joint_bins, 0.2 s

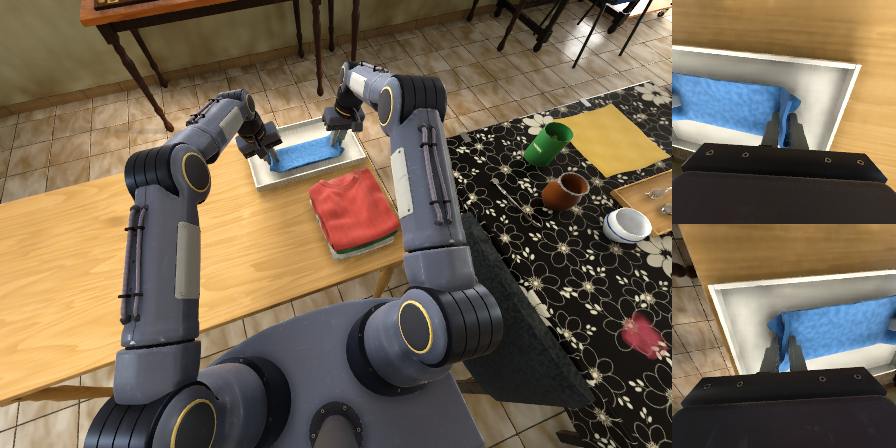R joints 5 69 -11 45 4 62 -12, 668 -244 30, 5 23 -97, -3 97 23, 12. L joints -18 82 -5 36 -4 61 19, 664 -42 30, 6 -22 -97, 0 97 -22, 12. Torso joints 510. Base. Camera 36 -23 726, 45 -16 -88, -33 -94 0

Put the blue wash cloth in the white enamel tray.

128 129 128 128 128 127 128 19 128 129 128 128 128 127 128 19 128 128 128 128
